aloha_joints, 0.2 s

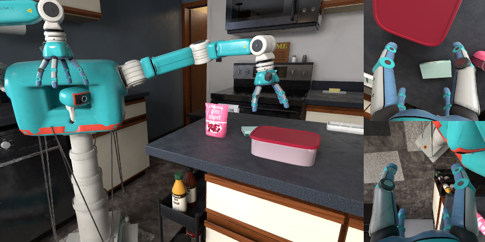R joints 119 24 -61 100 119 -97 17, 288 52 238, 0 -1 -100, 0 100 -1, 126, tips 0 -73 123, 72 0 123, 0 72 123, -72 0 123. L joints 105 108 -109 65 -76 81 -98, 369 765 135, 11 13 -99, 32 -95 -8, 126, tips 0 73 123, 73 0 123, 0 -73 123, -73 0 123. Torso joints 418. Camera 1076 301 299, -95 18 -27, 19 98 -2
[1.827, 1.894, -1.904, 1.134, -1.321, 1.422, -1.711, 1.00, 0.000, 0.073, 0.123, 0.073, 0.000, 0.123, 0.000, -0.073, 0.123, -0.073, 0.000, 0.123, 2.083, 0.425, -1.070, 1.748, 2.076, -1.690, 0.292, 1.00, 0.000, -0.073, 0.123, 0.072, 0.000, 0.123, 0.000, 0.072, 0.123, -0.072, 0.000, 0.123, 0.418]

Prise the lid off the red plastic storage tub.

[1.810, 1.834, -1.884, 1.128, -1.345, 1.325, -1.767, 1.00, 0.000, 0.072, 0.123, 0.073, 0.000, 0.123, 0.000, -0.073, 0.123, -0.073, 0.000, 0.123, 2.083, 0.425, -1.070, 1.747, 2.076, -1.690, 0.291, 1.00, 0.000, -0.073, 0.123, 0.072, 0.000, 0.123, 0.000, 0.072, 0.123, -0.072, 0.000, 0.123, 0.418]
